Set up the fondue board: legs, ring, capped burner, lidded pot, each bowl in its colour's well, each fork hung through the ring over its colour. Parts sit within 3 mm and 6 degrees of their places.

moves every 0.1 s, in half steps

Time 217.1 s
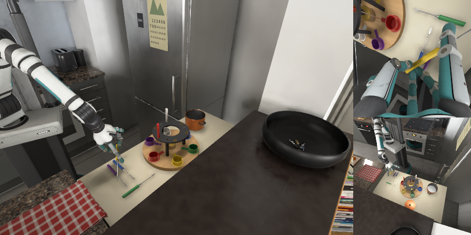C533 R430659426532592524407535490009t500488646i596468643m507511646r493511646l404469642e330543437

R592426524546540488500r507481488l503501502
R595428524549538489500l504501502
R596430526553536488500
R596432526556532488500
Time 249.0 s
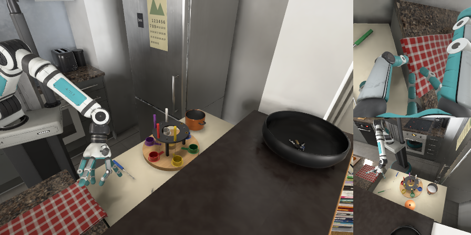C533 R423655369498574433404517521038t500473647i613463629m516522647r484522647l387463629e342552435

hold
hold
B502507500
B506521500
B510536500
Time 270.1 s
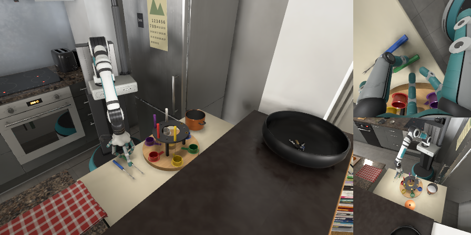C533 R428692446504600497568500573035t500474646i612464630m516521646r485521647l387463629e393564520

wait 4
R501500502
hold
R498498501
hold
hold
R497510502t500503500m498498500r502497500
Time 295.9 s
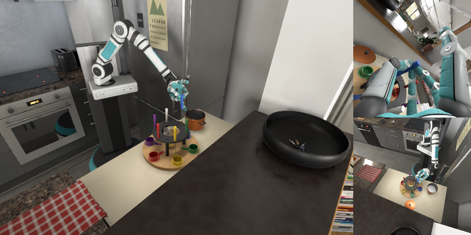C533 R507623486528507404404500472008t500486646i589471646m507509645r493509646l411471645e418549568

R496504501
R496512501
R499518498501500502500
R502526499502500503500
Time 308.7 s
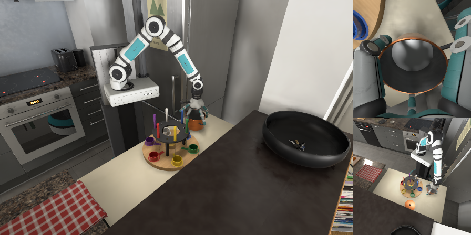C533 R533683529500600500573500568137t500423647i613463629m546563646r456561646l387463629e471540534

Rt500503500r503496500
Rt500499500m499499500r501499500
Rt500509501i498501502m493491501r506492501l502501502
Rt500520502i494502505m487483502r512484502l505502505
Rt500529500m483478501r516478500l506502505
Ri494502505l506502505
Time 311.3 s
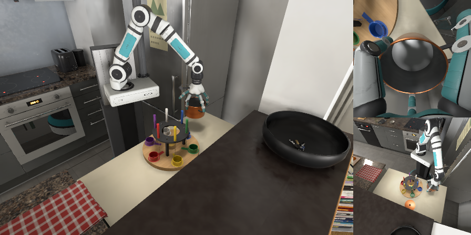C533 R531654526501600500576500565132t500426647i612464630m545561647r457559647l390464631e453528535

R475400466500512500500
R470406460500514500500
R466412453501518502500
R462418446501520502500
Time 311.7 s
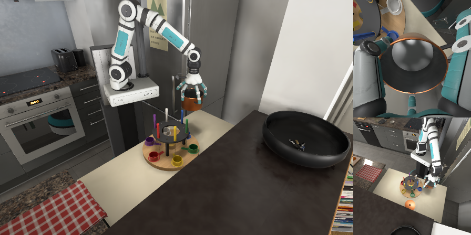C533 R524634516500600500584499555132t500426647i612464630m545561647r457559647l390464631e439521534

R458426436500522500500
R455434432498524501500
R449444428498526501500
R449452424500528500500
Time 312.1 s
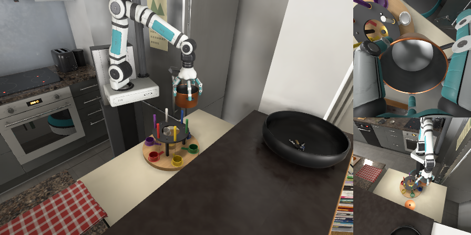C533 R514621500501600500593499538132t500426647i612464630m545561647r457559647l390464631e427518534

R446460420500530500500
R445468419498530501500
R444480417498530501500
R443490416498530501500
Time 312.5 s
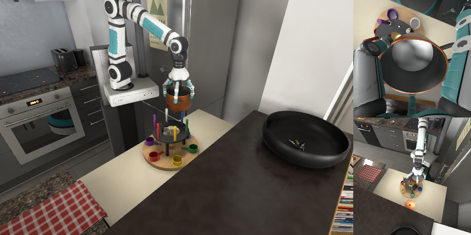C533 R502616482500600500599500515132t500426647i612464630m545561647r457559647l390464631e422518533

R445502419498530501500
R451514430498526501500
R464528452500518500500
R479544471500512500500
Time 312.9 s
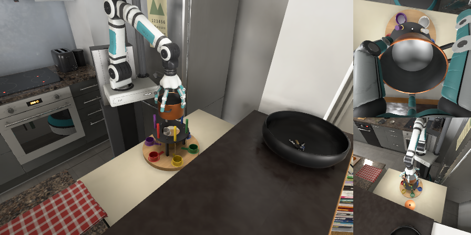C533 R493622468500600501600500498132t500426647i612464630m545561647r457559647l390464631e422518530

R489564488
R496578498
R498578501
R497566502
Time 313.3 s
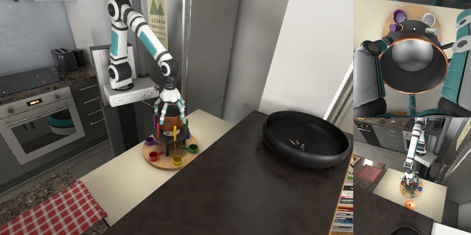C533 R493639467500600500600500497132t500426647i612464630m545561647r457559647l390464631e428520524

R497544502
R497522502
R496506501
R496498501
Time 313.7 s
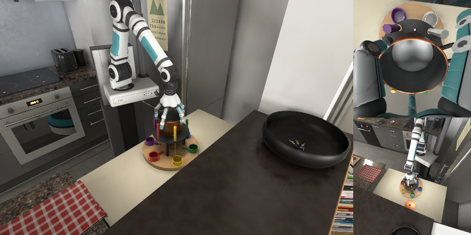C533 R493645467500600500600500497132t500426647i612464630m545561647r457559647l390464631e431521521

hold
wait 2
R499494498
R500496497497500500500
R500500497
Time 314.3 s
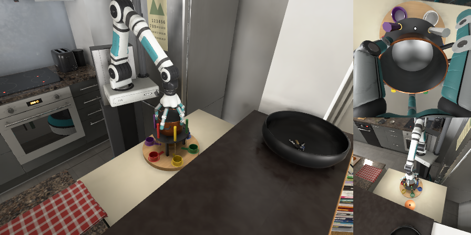C533 R493645467500600499600500497132t500426647i612464630m545561647r457559647l390464631e432521521

R498504501
R498506501
R497506500
R497504500
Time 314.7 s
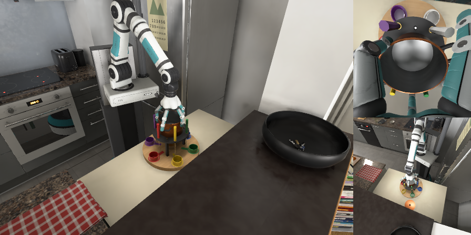C533 R493648466500600499600500497132t500426647i612464630m545561647r457559647l390464631e433522520

R496502501
R497500502
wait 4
R497500500t500514501m492489502r508489501l499500499
Rt500499500m500500501r500500501l500499500
Rm500501500r500501500l499500500
R497498502r499500500l499500500
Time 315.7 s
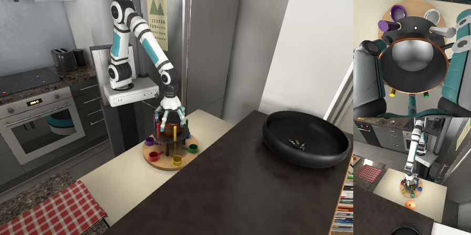C533 R493648466500600499600500497137t500424647i612464630m546563647r456561647l390464630e433522520

Rt500500501m500501500r499500500l501500500
Rt500499500l501500500
Rt500495500m503503500r498504500
Rt500493499i501500500m504505500r496507500l498500499
R497490500m503503500r497505500l497499499
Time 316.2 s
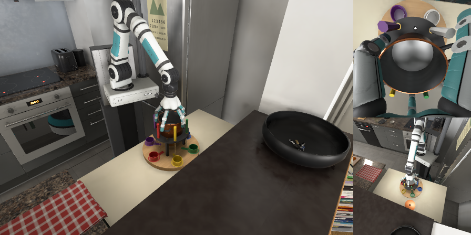C533 R493648467500600499600500497148t500418647i613464629m549567647r452566647l390464630e433522520

R497478500t500498500m501501500
R497462500l499500500
R497452502
R497460502
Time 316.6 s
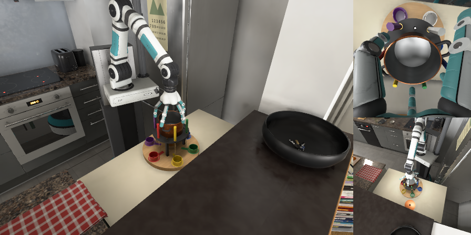C533 R493640467500600499600500497150t500417647i613464629m549567647r452567647l387463629e430520523

R497474500
R497486500
hold
hold
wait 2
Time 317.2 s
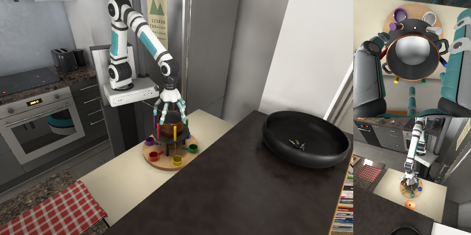C533 R493638467500600499600500497150t500417647i613464629m549567647r452567647l387464629e429520524

R498476501t500503500m498497500r502497500
R500452500t500507500m496494500r504494500
R502436499t500509500m494492500r506492500
R505428496t500509500m494492500r506492500
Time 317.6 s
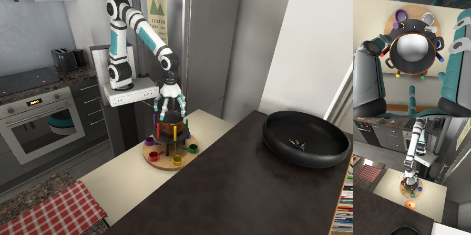C533 R494629466500600499600500497136t500424647i613464629m545562647r455561647l387464630e426519527

R515418494t500507500m493492500r506491500
R529414486t500505500m493491500r506491500
R546438478500498500500t500505500m493491500r507491500
R560476470t500506500m493491500r507491500
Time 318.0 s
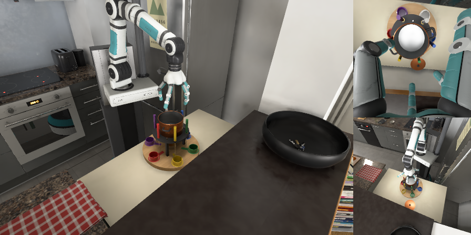C533 R501613463500600499600500497114t500432647i613464629m537551647r463551647l387464630e426519527

R571518465t500508500m493491500r507491500
R578550460502498499500t500508500m493490500r507490500
R576572461t500508500m493490500r507490500
R571584465t500508500m493490500r507490500
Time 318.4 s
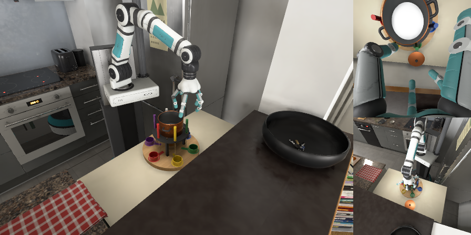C533 R518622455500600500600500498089t500441647i613464629m529540647r471540647l387464630e442526515

R566590469t500509500m493490500r507490500
R561594472t500510500m493490500r507490500
R559596472t500510500m493490500r507491500
R557598473499498498500t500511500m497496500r503496500
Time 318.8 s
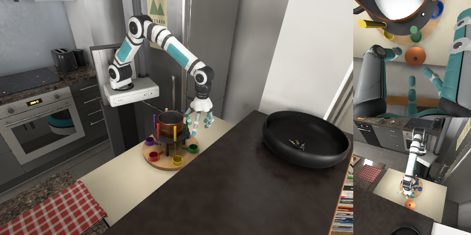C533 R532643448500600500600500498062t500453647i613464629m521529647r479528647l387464630e458539504

R553600474t500511500m497496500r503495500
R551602475t500511500m498497500r502497500
R549602476t500506500
R546602478t500506500
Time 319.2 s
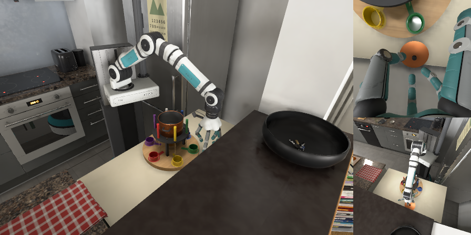C533 R545666442499600500600501499047t500466647i613464629m518525647r482524647l387464630e471557496

R540596480t500504499m498498499r502497499
R531584485t500509496i497501502m495493497r505494497l502500502
R518560491t500501500i500499500m500499500r501500500l500500499
R506536495t500500501i501499499m501501501r499502501
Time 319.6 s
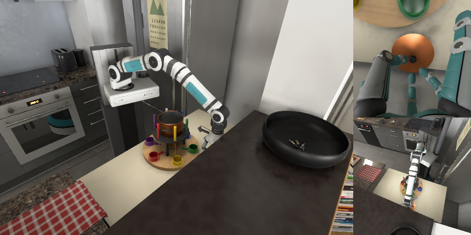C533 R552684439499600500600501499036t500473645i611464631m515520645r485520645l389464631e478574491

R499516498
R497502500
Rl500500501
hold
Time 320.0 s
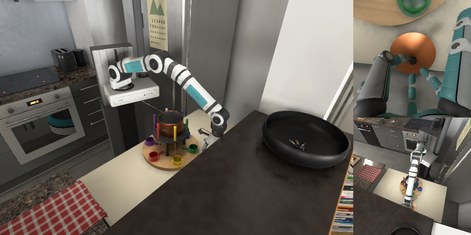C533 R552687438500600500600500499041t500471647i613463629m517523647r483523647l387463629e479575491

R498498501l500500501
hold
hold
Rl499500499
Rt500502500m499498500r501498500
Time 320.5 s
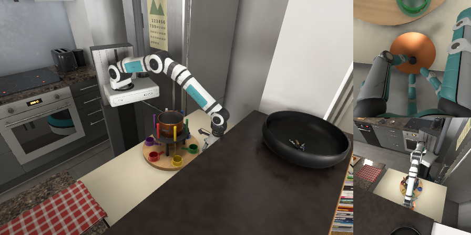C533 R553687438500600500600500499042t500471647i613463629m517523647r483523647l389464631e479575491

R497508502t500506500m497496500r503495500
R496518505t500509500m495493500r505493500
R496526505t500510500m493491500r506491500
R497528502t500511500m493491500r507491500
